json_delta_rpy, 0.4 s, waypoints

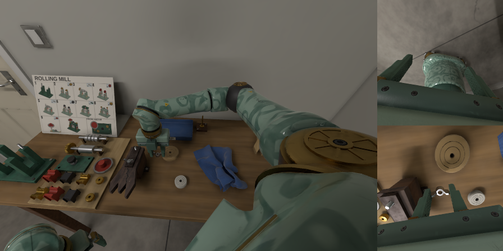R 466 -229 901, 0 0 -100, -72 -69 0, 36. L 391 128 779, 0 0 -100, 0 -100 0, 110. Base. Head -46 42. Camera 127 -60 1373, 52 -53 -67, -72 -70 0

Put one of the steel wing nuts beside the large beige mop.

{"right": {"position": {"x": -15.8, "y": -12.5, "z": -63.4}, "rotation": {"roll": -0.1, "pitch": 0.1, "yaw": -4.0}, "grip": 0.00}, "left": {"position": {"x": 0.3, "y": 0.1, "z": 0.0}, "rotation": {"roll": 0.0, "pitch": -0.1, "yaw": 0.0}}, "base": {"forward": -0.2, "left": -0.3, "turn_left": 0.1}}
